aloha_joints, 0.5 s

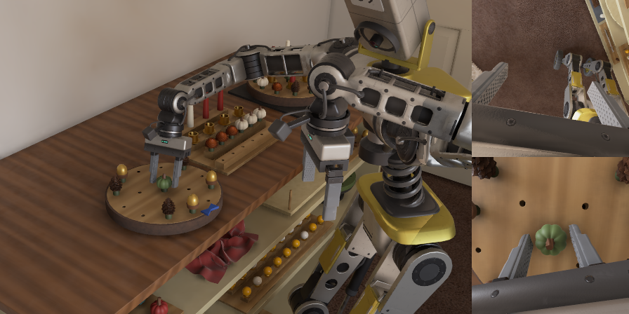R joints 67 47 -77 87 -98 69 -23, 517 -203 67, 15 27 -95, 87 -49 0, 51. L joints 7 115 19 119 125 -99 35, 296 341 356, 0 0 -100, 0 -100 0, 110. Torso joints 422. Base. Camera 608 1184 914, -17 -86 -49, -98 18 3
[0.114, 2.011, 0.338, 2.078, 2.181, -1.721, 0.605, 1.00, 1.173, 0.817, -1.350, 1.526, -1.718, 1.197, -0.394, 0.47, 0.422, 0.000, 0.000, 0.000]

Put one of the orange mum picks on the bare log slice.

[0.115, 2.011, 0.338, 2.078, 2.181, -1.721, 0.605, 1.00, 1.193, 1.078, -1.281, 1.779, -1.672, 1.234, -0.259, 0.47, 0.422, 0.000, 0.000, 0.000]
